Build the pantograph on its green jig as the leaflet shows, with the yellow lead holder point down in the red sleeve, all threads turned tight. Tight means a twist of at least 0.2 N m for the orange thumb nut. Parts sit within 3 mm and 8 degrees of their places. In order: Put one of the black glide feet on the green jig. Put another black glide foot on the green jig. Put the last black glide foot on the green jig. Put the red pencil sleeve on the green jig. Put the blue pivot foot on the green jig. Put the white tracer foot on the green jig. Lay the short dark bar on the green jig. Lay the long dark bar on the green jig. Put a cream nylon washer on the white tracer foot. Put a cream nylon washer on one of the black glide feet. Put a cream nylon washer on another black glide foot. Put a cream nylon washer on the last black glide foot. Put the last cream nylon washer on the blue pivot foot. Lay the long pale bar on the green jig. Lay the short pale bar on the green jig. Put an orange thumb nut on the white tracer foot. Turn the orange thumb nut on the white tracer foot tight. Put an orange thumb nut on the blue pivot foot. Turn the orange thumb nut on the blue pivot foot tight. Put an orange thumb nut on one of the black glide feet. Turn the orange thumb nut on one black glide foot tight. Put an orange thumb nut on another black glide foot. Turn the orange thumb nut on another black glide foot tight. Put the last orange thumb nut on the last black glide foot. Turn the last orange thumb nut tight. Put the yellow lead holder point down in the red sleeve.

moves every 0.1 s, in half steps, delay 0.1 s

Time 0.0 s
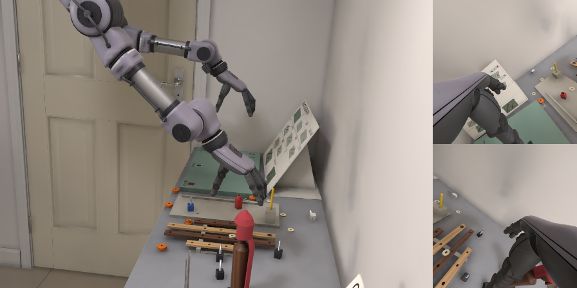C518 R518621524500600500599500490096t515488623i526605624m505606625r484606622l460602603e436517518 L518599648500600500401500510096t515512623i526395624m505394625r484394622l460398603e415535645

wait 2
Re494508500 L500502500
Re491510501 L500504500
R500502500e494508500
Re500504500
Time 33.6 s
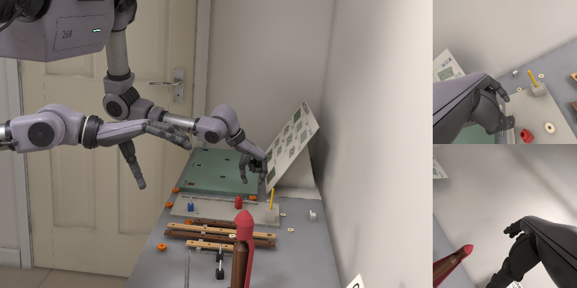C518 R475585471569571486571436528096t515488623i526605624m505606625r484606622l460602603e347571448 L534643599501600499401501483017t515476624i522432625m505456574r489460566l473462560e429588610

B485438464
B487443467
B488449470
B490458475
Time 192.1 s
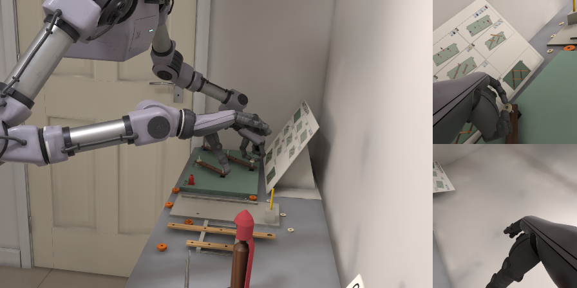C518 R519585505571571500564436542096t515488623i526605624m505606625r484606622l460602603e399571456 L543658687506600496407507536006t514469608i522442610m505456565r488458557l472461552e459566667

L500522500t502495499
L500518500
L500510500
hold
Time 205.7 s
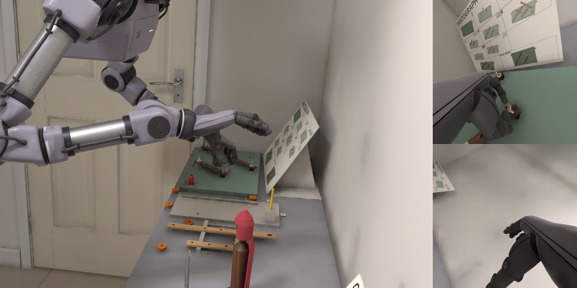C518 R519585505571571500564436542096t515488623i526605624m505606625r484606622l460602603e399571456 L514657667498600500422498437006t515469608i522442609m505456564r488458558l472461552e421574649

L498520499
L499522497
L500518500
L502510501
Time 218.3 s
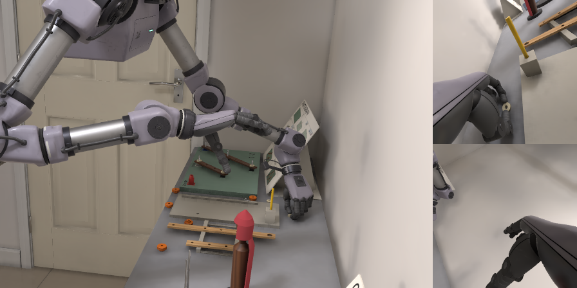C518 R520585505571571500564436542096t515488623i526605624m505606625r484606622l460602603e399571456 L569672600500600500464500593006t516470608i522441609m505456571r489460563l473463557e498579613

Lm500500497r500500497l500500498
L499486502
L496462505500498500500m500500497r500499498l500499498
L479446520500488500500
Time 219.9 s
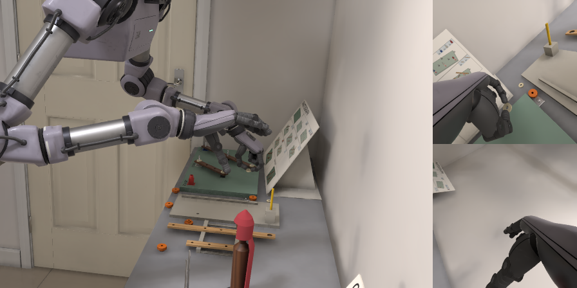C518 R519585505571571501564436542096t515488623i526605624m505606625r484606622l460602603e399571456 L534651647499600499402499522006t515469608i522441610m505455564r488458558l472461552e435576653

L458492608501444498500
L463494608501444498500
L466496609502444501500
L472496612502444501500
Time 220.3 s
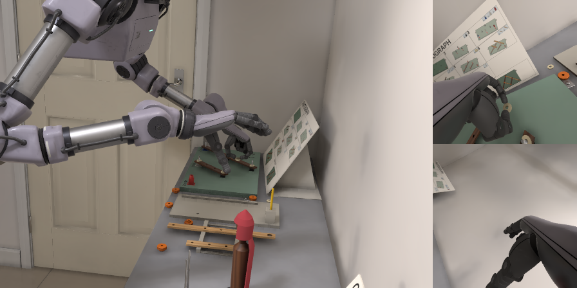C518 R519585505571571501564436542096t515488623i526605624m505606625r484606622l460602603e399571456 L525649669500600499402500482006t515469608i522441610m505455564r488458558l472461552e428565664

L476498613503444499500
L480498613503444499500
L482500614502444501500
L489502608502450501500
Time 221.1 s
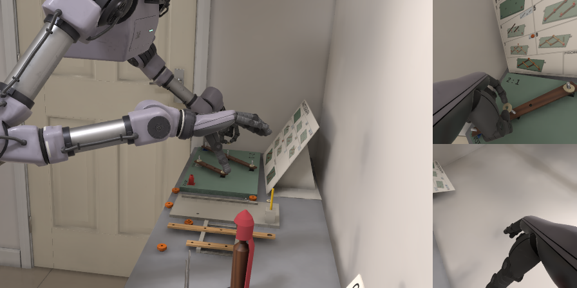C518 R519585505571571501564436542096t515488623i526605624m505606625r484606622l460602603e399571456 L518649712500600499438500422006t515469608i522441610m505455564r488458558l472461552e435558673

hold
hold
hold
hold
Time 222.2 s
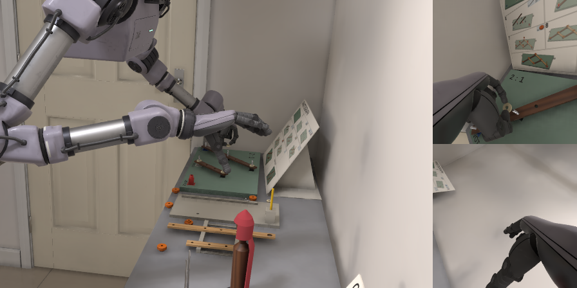C518 R519585505571571500564436542096t515488623i526605624m505606625r484606622l460602603e399571456 L517652714500600500442500419006t515469608i522441610m505455564r488458558l472461552e437562670

L498524499483500482500
L500510500
L502506501
L501506503
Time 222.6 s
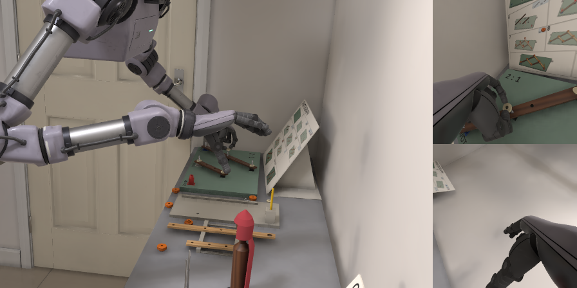C518 R519585505571571500564436542096t515488623i526605624m505606625r484606622l460602603e399571456 L518656714511599490441498419006t515469608i522441610m505455564r488458558l472461552e437563668

L500506500
L500506500
L500514500
L500520500
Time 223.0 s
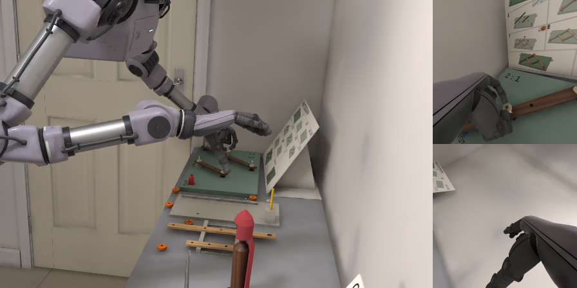C518 R519585505571571500564436542096t515488623i526605624m505606625r484606622l460602603e399571456 L518658714511599490441498419006t515469608i522441609m505455564r488458558l472461552e437565667

L501520498
L500518500
hold
L500504500
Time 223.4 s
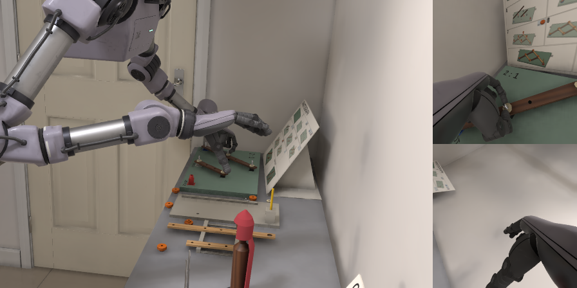C518 R519585505571571500564436542096t515488623i526605624m505606625r484606622l460602603e399571456 L518662714511599490441498419006t515469608i522441609m505455564r488458558l472461552e440568664

hold
hold
Lt502497499i500503498
Lt501499500i500501500
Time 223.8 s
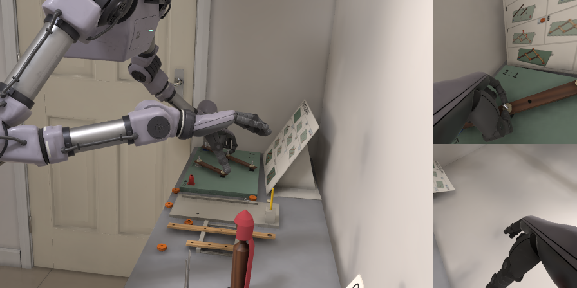C518 R519585505571571500564436542096t515488623i526605624m505606625r484606622l460602603e399571456 L518662714511599490441498419006t515469608i522441609m505455564r488458558l472461552e440569664

Lt500501500i500499500
hold
Lt499502500i500498500
Lt500504500i501495500m500501504r500501503l500501503
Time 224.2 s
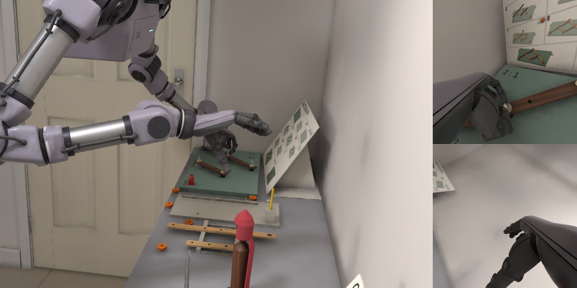C518 R519585505571571500564436542096t515488623i526605624m505606625r484606622l460602603e399571456 L518662714511599490441498419007t515469608i522441609m505455564r488458558l472461552e440569664

Lt500506500i501492500m500501507r500501505l500501504
Lt501504500m500501507r500501506l500501505
Lm500500506r500501505l500501504
hold
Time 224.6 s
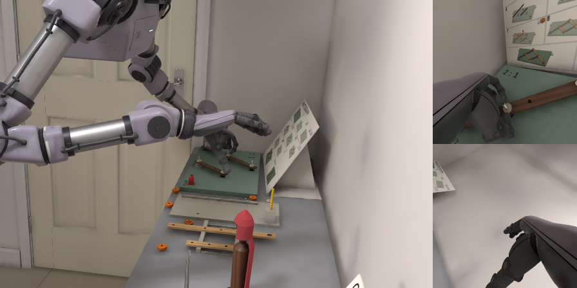C518 R519585505571571500564436542096t515488623i526605624m505606625r484606622l460602603e399571456 L518662714511599490441498419015t515475608i523433609m505457571r489460563l473462557e440569664

Lr500500502l500500502
Lm500500501
L500494500r500500501
L499474502
L502452496500498500500
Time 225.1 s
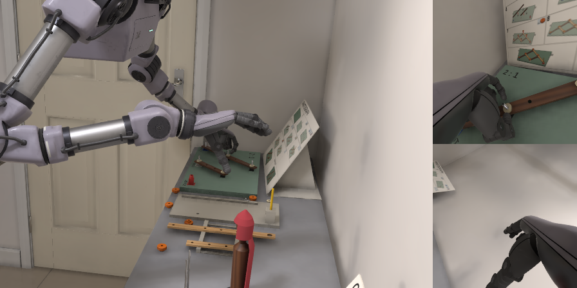C518 R519585505571571500564436542096t515488623i526605624m505606625r484606622l460602603e399571456 L518662714511599490441498419016t516475608i523432609m505457574r489460566l473462559e440568664

L508438471498482504500
L515440441495462507500
L524456415494448509500
L526474405492442510500
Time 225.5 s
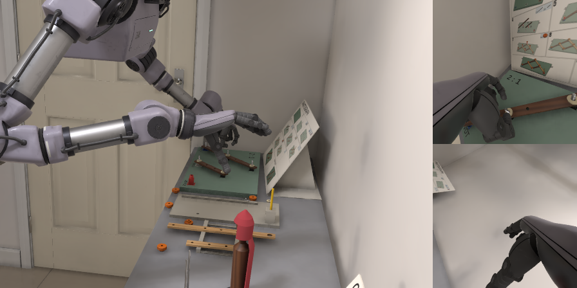C518 R519585505571571501564436542096t515488623i526605624m505606625r484606622l460602603e399571456 L519651708510599490453496412015t516475608i523432609m505457574r489460566l473462559e435560671

L524492410492446510500
L522500425493452508500
L517508442493464506500
L514512456496474505500
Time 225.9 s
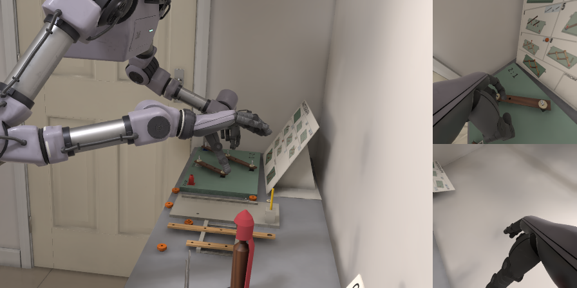C518 R519585505571571500564436542096t515488623i526605624m505606625r484606622l460602603e399571456 L524647690509599489490490401016t516475608i523432609m505457574r489460566l473462559e439571661

L506512479498486504500
hold
hold
L500500500
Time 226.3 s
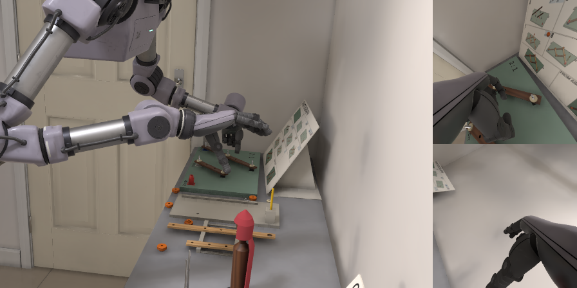C518 R520585505571571500564436542096t515488623i526605624m505606625r484606622l460602603e399571456 L526649685508599489503488401016t516475608i523432609m505457574r489460566l473462559e443577654

B501499500
B505493500
B513482500
B523469500
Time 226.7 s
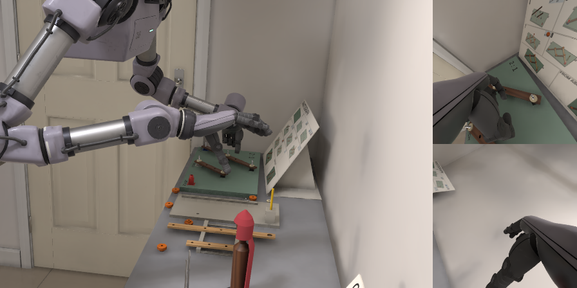C518 R520585505571571501564436542096t515488623i526605624m505606625r484606622l460602603e400571455 L526649684508599489503488401016t516475608i523432609m505457574r489460566l473462559e444577653

L506502491498500499500 B530460500
B534455499
L501500498 B533456499
B531459500
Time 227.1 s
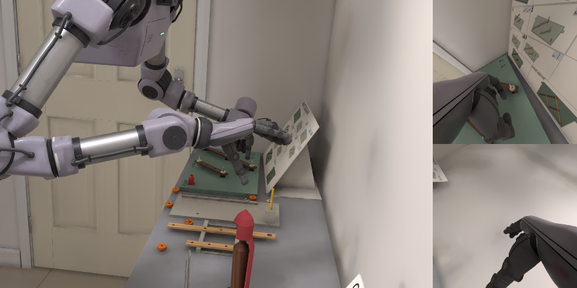C518 R530585488571571500564436542096t515488623i526605624m505606625r484606622l460602603e409571439 L537649667508599488502487401016t516475608i523432609m505457574r489460566l473462559e454577637

B524468500
B514481500
hold
hold
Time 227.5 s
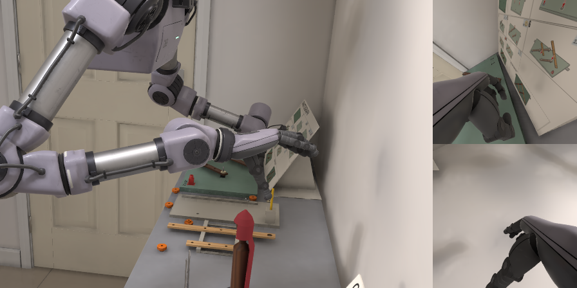C518 R539585472571571500564436542096t515488623i526605624m505606625r484606622l460602603e418571424 L546649651508599488502487401016t516475608i523432609m505457574r489460566l473462559e463577622

hold
hold
hold
hold
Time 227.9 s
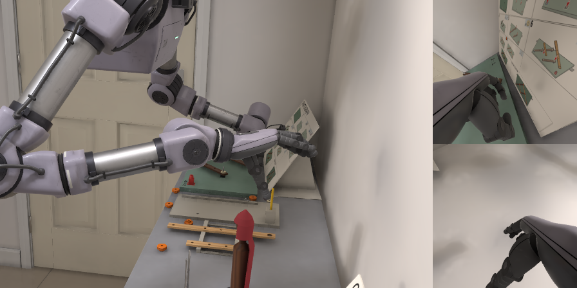C518 R538585473571571500564436542096t515488623i526605624m505606625r484606622l460602603e418571424 L545649653508599488502488401016t516475608i523432609m505457574r489460566l473462559e462577622

hold
L506494479497488501500
L512488455497474503500
L521494427491456505500
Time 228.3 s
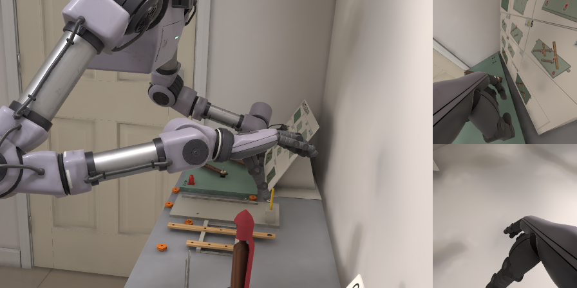C518 R538585473571571500564436542096t515488623i526605624m505606625r484606622l460602603e418571424 L546648650508599487508487401016t516475608i523432609m505457574r489460566l473462559e463578621

L524508410490444504500
L526520405490440504500
L521530411490444504500
L517540431490456503500
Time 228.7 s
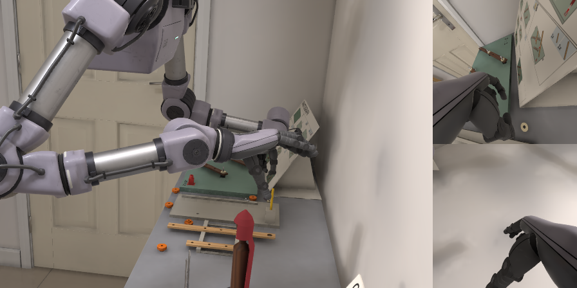C518 R539585473571571500564436542096t515488623i526605624m505606625r484606622l460602603e418571424 L551650632511598484546481413016t516475608i523432609m505457574r489460566l473462559e474586606

L511546453493470501500
L505546476
L502540490498494499500
L500522500
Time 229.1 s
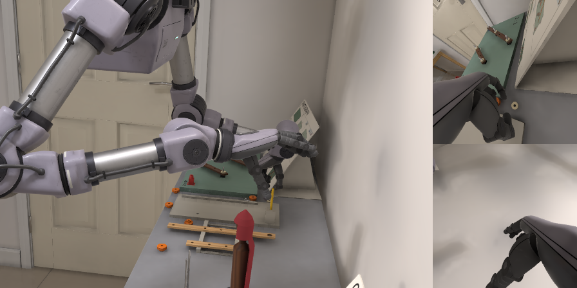C518 R539585473571571500564436542096t515488623i526605624m505606625r484606622l460602603e418571424 L553660623514597482561478424016t516475608i523432609m505457574r489460566l473462559e483589596

hold
L499500502
hold
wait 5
Lt500497500i500503500
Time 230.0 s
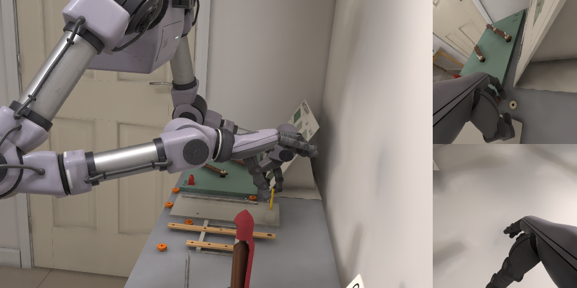C518 R539585473571571500564436542096t515488623i526605624m505606625r484606622l460602603e418571424 L553662623514597482561477424016t516475608i523432609m505457574r489460566l473462559e484589595

Lt500495500i500505500
hold
Li500505500
Li500505500
Lt500499500i500505500
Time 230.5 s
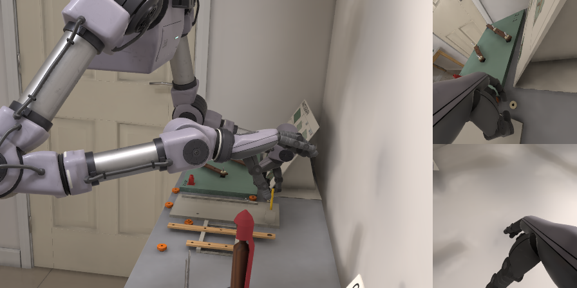C518 R539585473571571500564436542096t515488623i526605624m505606625r484606622l460602603e418571424 L553662623514597482561477424008t516470608i522438610m505457574r489460566l473462559e484589595

Lt500498500i500505500
Lt500497500i500505500
Lt500496500i500505500
Lt500496500i500505500
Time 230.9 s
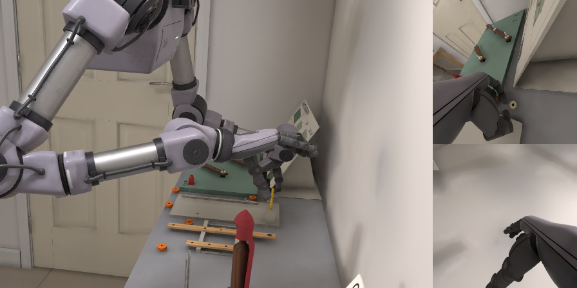C518 R539585473571571500564436542096t515488623i526605624m505606625r484606622l460602603e418571424 L553662623514597482561477424003t516468608i522444610m505457574r489460566l473462559e484589595

Lt500496500i500505500
Lt500496500
Lt500496500
Lt500496500
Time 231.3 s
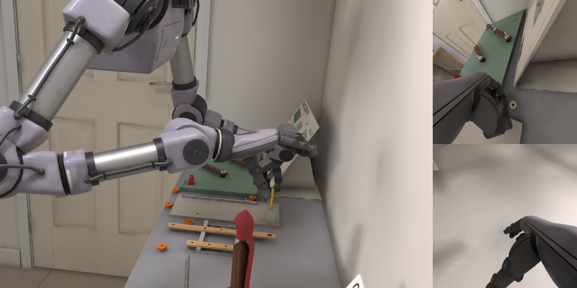C518 R539585473571571500564436542096t515488623i526605624m505606625r484606622l460602603e418571424 L553662623514597482561477424000t516463609i521450610m505457574r489460566l473462559e484589595

Lt500495500
Lt500498499
Lt500497498i500503498m500500499r500500499l500500499
Lm500500497r500500497l500500498
L500512500l500500497
L500534500502500501500m500500497r500500497
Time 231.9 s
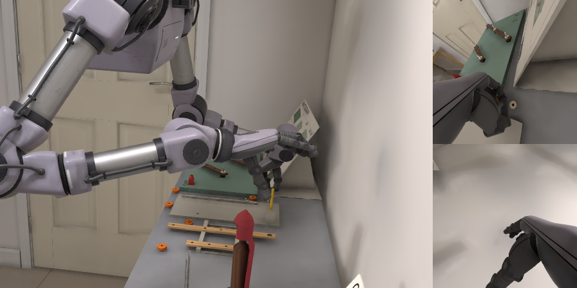C518 R539585473571571500564436542096t515488623i526605624m505606625r484606622l460602603e418571424 L553662623514597482561477424000t515460608i521450610m505456572r489460564l473462558e484589595

L501544498m500500497r500499498l500500498
L501540498r500499498l500499498
L504526500
L511512500
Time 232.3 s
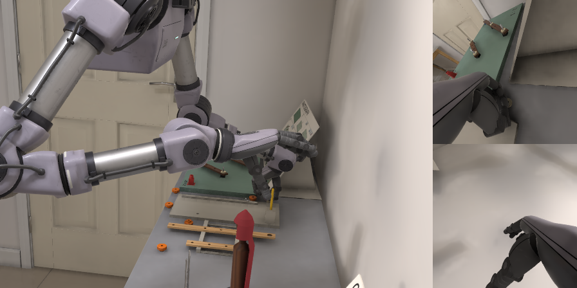C518 R539585473571571500564436542096t515488623i526605624m505606625r484606622l460602603e418571424 L553670623514598483561478424000t515460608i521450610m505456569r489459561l473462555e487589593

L519502497
L521500496
L520500498
L520502498
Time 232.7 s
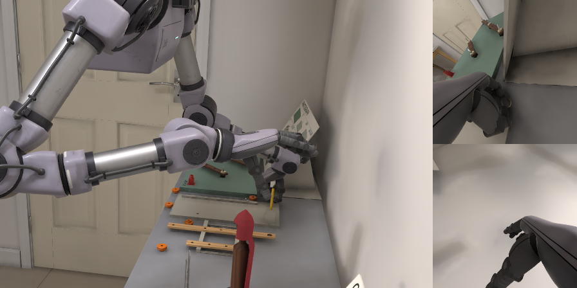C518 R539585473571571500564436542096t515488623i526605624m505606625r484606622l460602603e418571424 L557671623514598483561478424000t515460608i521450609m505456569r489459561l473461555e491588591

L516502498i500502499
Lt501498499
L501496498t500498499
L498490499
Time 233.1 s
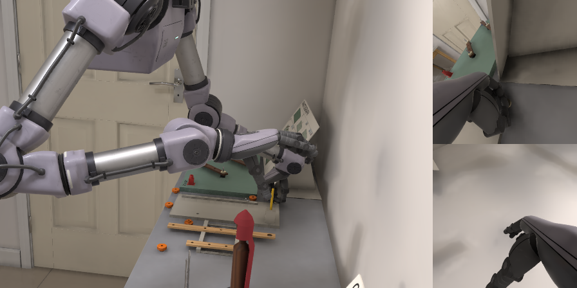C518 R539585473571571500564436542096t515488623i526605624m505606625r484606622l460602603e418571424 L560671622514598483561478424000t515460608i521450609m505456569r489459561l473461555e495587590

L500488500
Lt501499499
hold
hold
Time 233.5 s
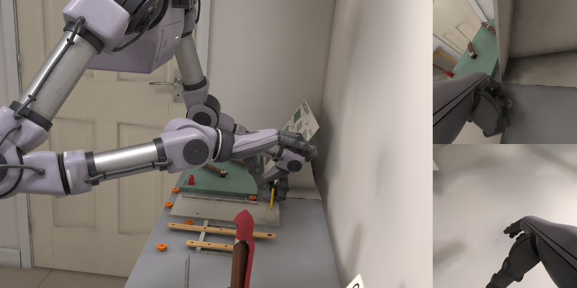C518 R539585473571571500564436542096t515488623i526605624m505606625r484606622l460602603e418571424 L560669622514598483561478424000t515461608i521450609m505456569r489459561l473461555e494588591

L498478504506492507500t500500499i500500499
L496458505513484512500t500506500i501492500m500500502r500500502l500501502
L498458506519476516500t500512502i502484501m500500505r500501504l500501504
L495476507521472522500t500513501i502483501m500500505r500501505l500501504
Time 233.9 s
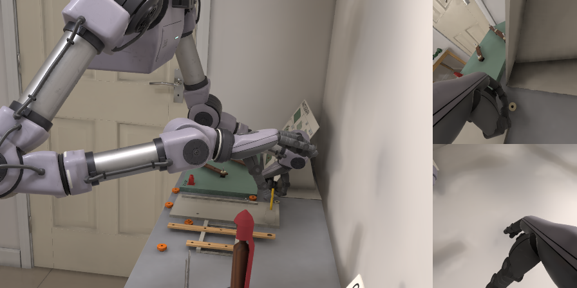C518 R539585473571571500564436542096t515488623i526605624m505606625r484606622l460602603e418571424 L559663623510599490568486428000t515464608i521446609m505457570r489459562l473462556e495587590

L498500506515478517500m500500504l500500503
L498516504507490509500t500504499i500496500
L497516501502496505500
hold
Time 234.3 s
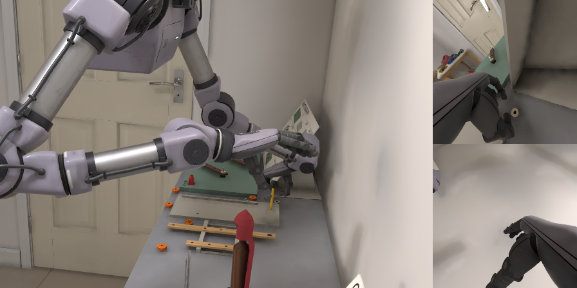C518 R539585473571571500564436542096t515488623i526605624m505606625r484606622l460602603e418571424 L558664625500600499577499437015t515475608i523432610m505457574r489460566l473462559e505584587

hold
hold
hold
hold
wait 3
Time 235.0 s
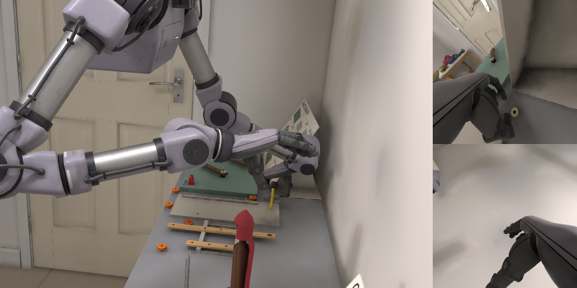C518 R539585473571571500564436542096t515488623i526605624m505606625r484606622l460602603e418571424 L558664625500600499578500437015t515475608i523433610m505457574r489460566l473462559e506584587

L504516500501500498500
L507534499
L507536499503500499500
L504528500
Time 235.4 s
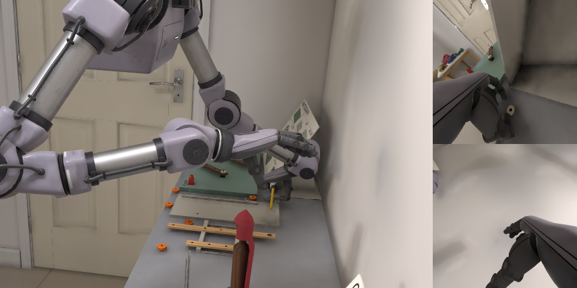C518 R539585473571571500564436542096t515488623i526605624m505606625r484606622l460602603e418571424 L559669625500600500578500437015t515475608i523433610m505457574r489460566l473462559e509583586

L502516501
hold
L500500500
hold
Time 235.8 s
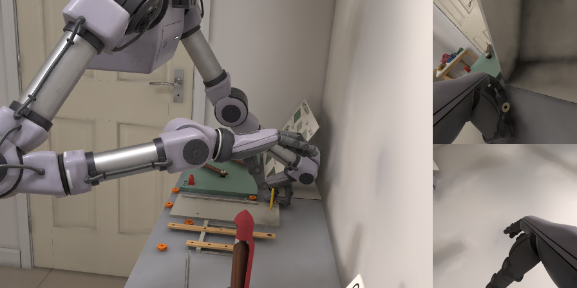C518 R539585473571571500564436542096t515488623i526605624m505606625r484606622l460602603e418571424 L559672625501600501578500437015t515475608i523433610m505457574r489460566l473462559e514580585

hold
hold
L500502500
hold
L500502500
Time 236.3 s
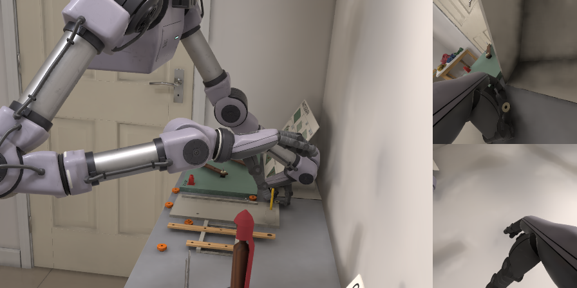C518 R539585473571571500564436542096t515488623i526605624m505606625r484606622l460602603e418571424 L559672625501600501578500437015t515475608i523433610m505457574r489460566l473462559e513580585

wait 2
Lt500498500i500502500
Lt500495500i499505500
L500502500
Li499505500
Li499505500
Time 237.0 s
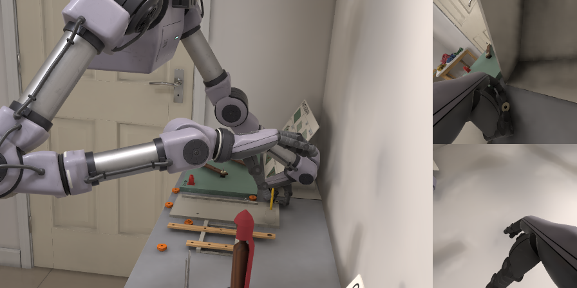C518 R539585473571571500564436542096t515488623i526605624m505606625r484606622l460602603e418571424 L559672625501600501578500437009t515471608i522437609m505457574r489460566l473462559e514580584

Lt500499500
Lt500498500i499505500
Lt501500500i500501500
Lt501498499i500503498m500500497r500500497l500500498
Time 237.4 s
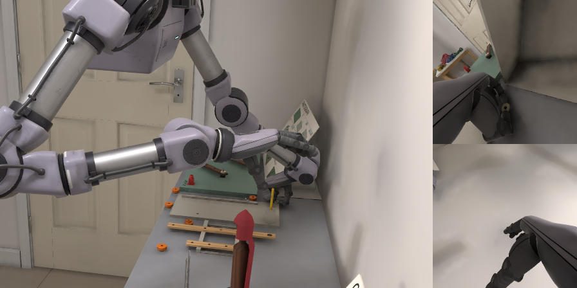C518 R539585473571571500564436542096t515488623i526605624m505606625r484606622l460602603e418571424 L559672625501600501578500437006t515470608i522441610m505457574r489460566l473462559e514580584

Lt501497499
Lt501495498i500504498m500500497r500500497l500500497
Lm500500497r500500497
Lm500500497r500500497l500500498
Lt500496499m500500497r500500497l500500498
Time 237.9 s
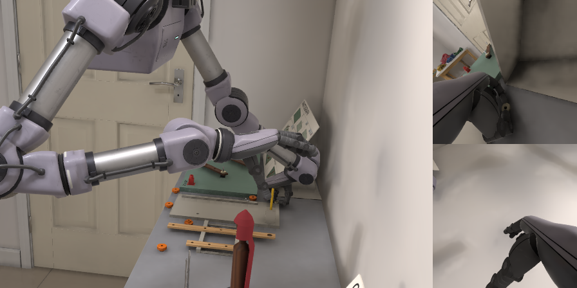C518 R539585473571571500564436542096t515488623i526605624m505606625r484606622l460602603e418571424 L559672625501600501578500437006t516470608i522441609m505457571r489460563l473462557e514580584

hold
L500496500m500500497r500499498l500500498
L497474501
L490450503500502500500
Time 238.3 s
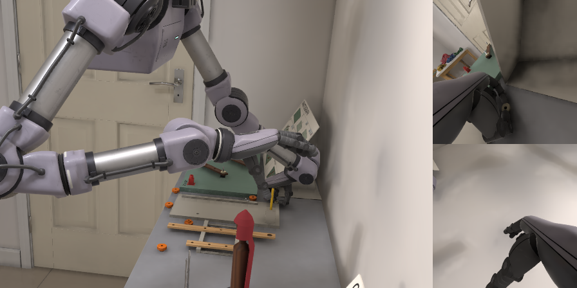C518 R539585473571571500564436542096t515488623i526605624m505606625r484606622l460602603e418571424 L559672625501600501578500437006t515470608i522442609m505457568r489460560l473462554e514580585

L469434507500508500500m500499498r500499498l500499499
L443430512500512500500
L422434527499518502500
L415442545499524502500
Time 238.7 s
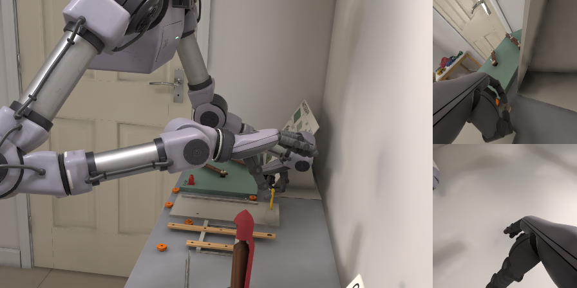C518 R539585473571571500564436542096t515488623i526605624m505606625r484606622l460602603e418571424 L553659626501600501575500434006t515470608i522442609m505456565r488458557l473461553e496587589

L435456569499528502500
L459468589500530500500
L490482593500526500500
L512492583499522502500
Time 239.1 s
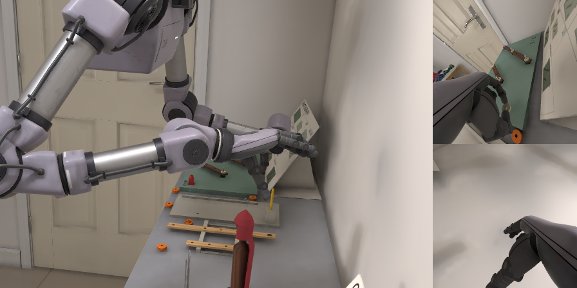C518 R538585473571571501564436542096t515488623i526605624m505606625r484606622l460602603e418571424 L539650639501600501560500420006t515470608i522442609m505455564r488458557l473461553e475587604

L522502563500516500500
L521506545500510500500
L510506523
hold
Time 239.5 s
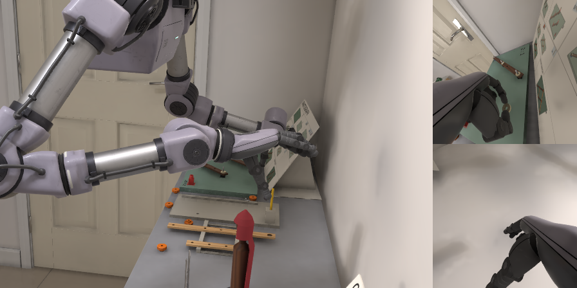C518 R539585473571571500564436542096t515488623i526605624m505606625r484606622l460602603e418571424 L542649653500600500550500414006t515470608i522442609m505455564r488458557l473461553e477583613

hold
L500500500
hold
B497505500
B490514500
